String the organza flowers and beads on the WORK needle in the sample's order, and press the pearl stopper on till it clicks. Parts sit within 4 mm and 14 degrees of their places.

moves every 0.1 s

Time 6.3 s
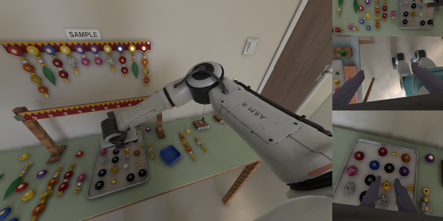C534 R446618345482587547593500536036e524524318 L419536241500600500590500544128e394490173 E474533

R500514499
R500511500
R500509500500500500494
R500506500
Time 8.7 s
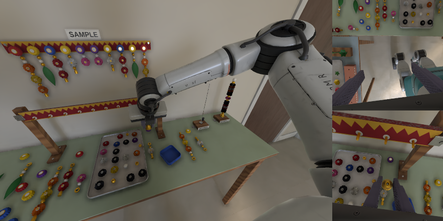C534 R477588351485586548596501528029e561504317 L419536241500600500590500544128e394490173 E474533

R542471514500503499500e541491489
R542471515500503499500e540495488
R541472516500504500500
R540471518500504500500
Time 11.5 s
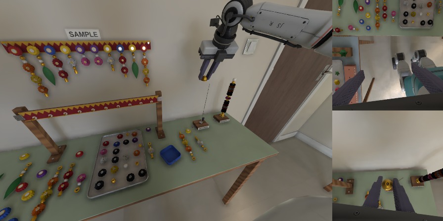C534 R548542390495587550599500510029e600506303 L419536241500600500590500544128e394490173 E474533

R530505523
R522504517
R514502510
R507501505
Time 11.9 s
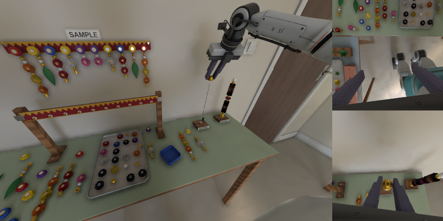C534 R558545397495587550599500510029e601509304 L419536241500600500590500544128e394490173 E474533

hold
hold
hold
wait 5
R499503500
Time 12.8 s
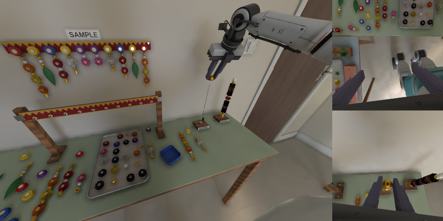C534 R558545398495586550599500510029e601509304 L419536241500600500590500544128e394490173 E474533

R499506500
R500508500e503508502
R500509500e503509502
R500511500
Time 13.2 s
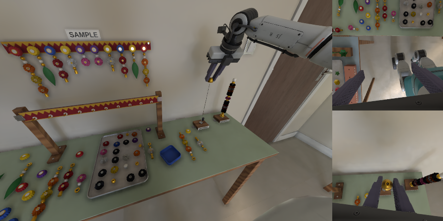C534 R558548398495586550599500510029e602511305 L419536241500600500590500544128e394490173 E474533

R500513500
R501518500
R500523500
R500530500
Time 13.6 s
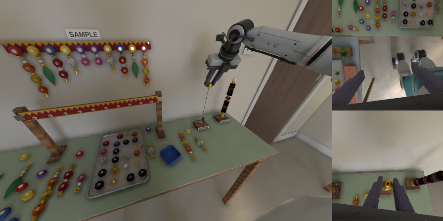C534 R558555398495586550599500510029e604515305 L419536241500600500590500544128e394489173 E474533

R500535500
R500537500
R500538500
R500538500
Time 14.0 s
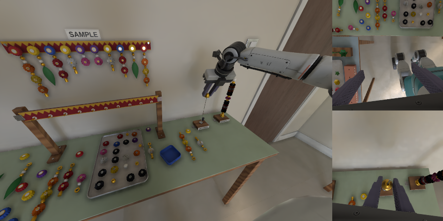C534 R558572398495586550599499510029e607521305 L419536241500600500590500544128e394489173 E474533

R500537500
R500537500
R500537500
R500537499
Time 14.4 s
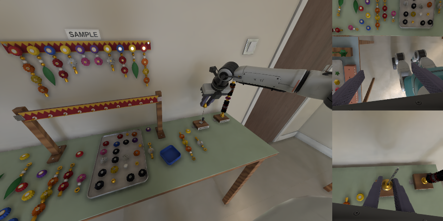C534 R558586398495587550599500510029e608526305 L419536241500600500590500544128e394490173 E474533

R500537499
R500537500e500515503
R500537500
R501535500
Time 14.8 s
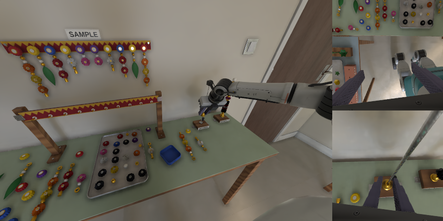C534 R558605398495587550599500510028e607532307 L419536241500600500590500544128e394490173 E474533

R500531501
R500525500
R500517500500500500510
R500508500500500500508
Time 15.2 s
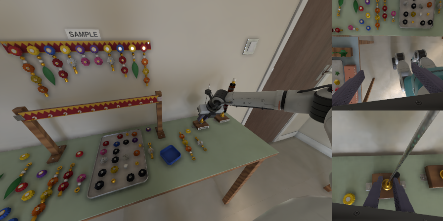C534 R558616398495587550599500510028e606534308 L419535241500600500590500544128e394489173 E474533

hold
hold
hold
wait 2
R500500500
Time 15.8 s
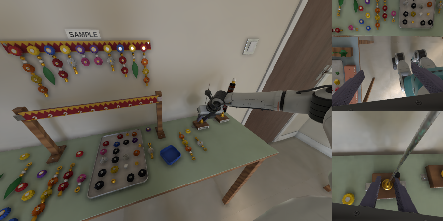C534 R558617398495587550599500510036e606535308 L419535241500600500590500544128e394489173 E474533

hold
hold
R500498493
R501494484500500500488
R502489471
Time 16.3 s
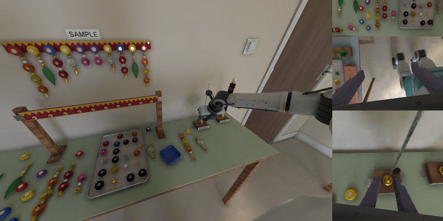C534 R559615393495586550599500510036e608535306 L419536241500600500590500544128e394489173 E474533

R500486461
R489483460500498500500
R475481463499495500500
R465482469499494500500
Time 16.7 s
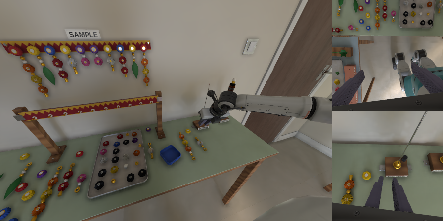C534 R551607376493586550599500515024e616536298 L419535241500600500590500544128e394489173 E474533

R460482473499494500500
R457484475499493500500
R456486476499493500500
R456489476500493500500e481486517
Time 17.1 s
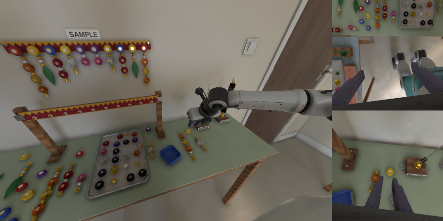C534 R533600365488587549597499525024e611533303 L419535241500600500590500544128e394489173 E474533

R456492475500493500500
R455495475499493501500
R454498475499493501500
R455501475500493500500
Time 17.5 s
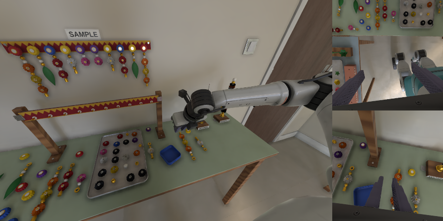C534 R515599355483587547594500533024e600527312 L419535241500600500590500544128e394489173 E474533

R455504475500492500500e465490519
R455507475500492500500e462491518
R456509476500493501500e460497517
R456513476499493501500e459500515
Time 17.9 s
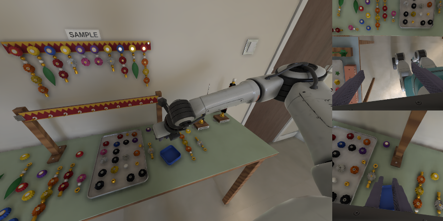C534 R493603343478587545589500545024e582524320 L419536241500600500590500544128e394490173 E474533

R457515476499493500500
R458517477500493500500
R459518478500493501500
R460520478500494501500
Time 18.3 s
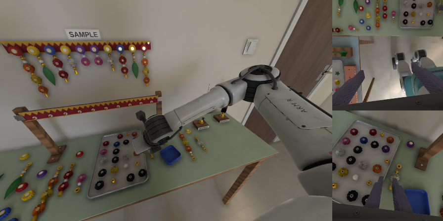C534 R476609333474587542585500553024e562527325 L419536241500600500590500544128e394489173 E474533

R463519479500494501500
R473514484500495500500
R483509490500497500500
R492504496
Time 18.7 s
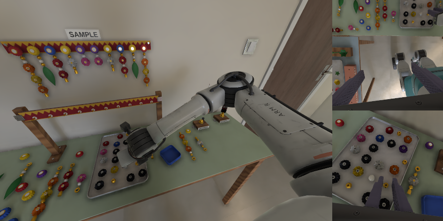C534 R463616326471587541581500558024e548531326 L419536241500600500590500544128e394489173 E474533

hold
hold
hold
hold
hold
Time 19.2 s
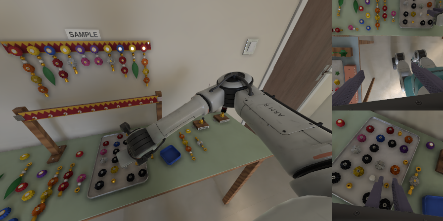C534 R463616326471587541581500558024e548531326 L419536241500600500590500544128e394489173 E474533

R500509500
R500517500
R500519500
R500516500500500500497
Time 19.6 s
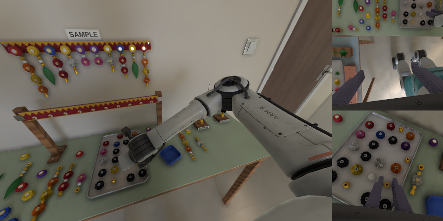C534 R463622326471587541581500558024e547535326 L419536241500600500590500544128e394490173 E474533

R500509500
R500503500
R500501500500500500497
hold
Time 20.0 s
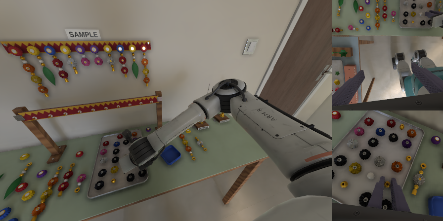C534 R463624326471587541581500559018e547536326 L419536241500600500590500544128e394490173 E474533

R500500500500500500497
hold
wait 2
R500491500
R501481501e503484499
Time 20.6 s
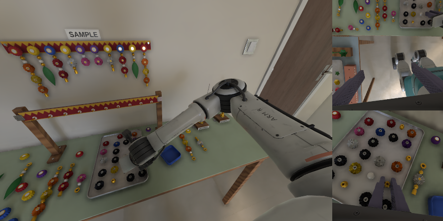C534 R463623326471587541581500558017e547536326 L419536241500600500590500544128e394490173 E474533

R506469504500501500500
R512460508500502500500
R521460514500503500500
R529464520500505500500
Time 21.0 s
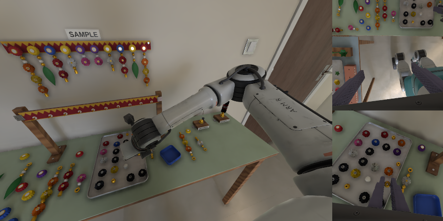C534 R469607330472587542583500556017e556525325 L419536241500600500590500544128e394489173 E474533

R534468524500506500500
R536470525500506500500
R537472526500507500500
R538472526500507499500
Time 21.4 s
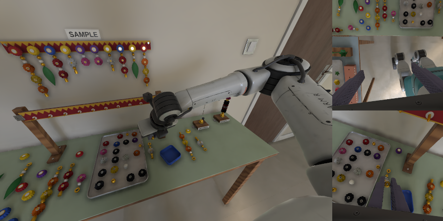C534 R485593341475586544588501548017e574520322 L419536241500600500590500544128e394490173 E474533

R537472526500507499500
R537473526500507500500e532495486
R537473526500507500500e531495485
R538473526500506499500
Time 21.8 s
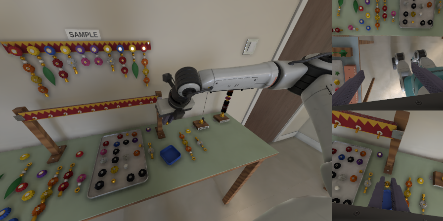C534 R501581352480587546592501539017e590518315 L419536241500600500590500544128e394490173 E474533

R538473526500506499500
R537472526500507500500
R537472526501507500500
R537472526501507499500
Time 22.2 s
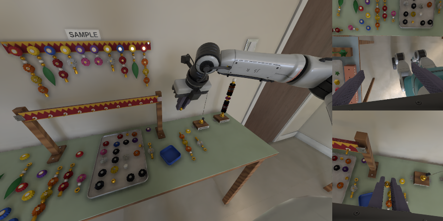C534 R518568364485587548595501530017e600519310 L419536241500600500590500544128e394490173 E474533

R537472526500507499500
R537472526500507500500e508496492
R537473526500507500500e506495493
R538474527501506499500e504496495
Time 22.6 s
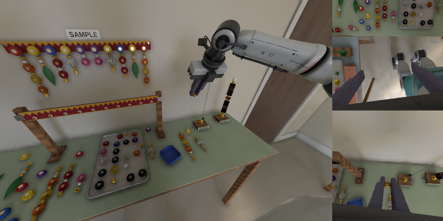C534 R535556376490587548598501520017e604518306 L419536241500600500590500544128e394490173 E474533

R537476529501506499500
R537478531500506500500
R535483533500504500500
R532489533501503499500
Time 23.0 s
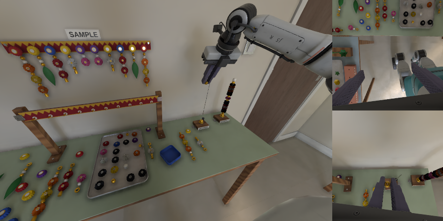C534 R551546389493587549599501512017e603517306 L419536241500600500590500544128e394490173 E474533

R523495527
R514499519
R506501509501501500500
hold
